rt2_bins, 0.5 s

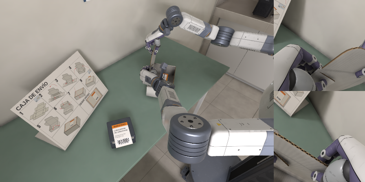R 696 -45 234, -10 -3 -99, 95 31 -10, 0, tips 14 34 124, 23 47 125, 5 48 122, -10 44 57, -22 41 51. L 661 37 192, 28 -91 -31, -95 -31 6, 4, tips 15 -36 123, 21 -54 124, 4 -56 124, -12 -63 121, -27 -64 109. Base. Camera 353 645 764, 36 -56 -75, -84 -54 0

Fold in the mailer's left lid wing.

0 130 120 129 135 128 128 164 128 118 129 129 149 129 129 146 130 128 126 131 128 127 131 133 129 128 125 133 127 255 130 117 121 128 136 125 128 134 126 128 131 127 128 129 128 128 128 128
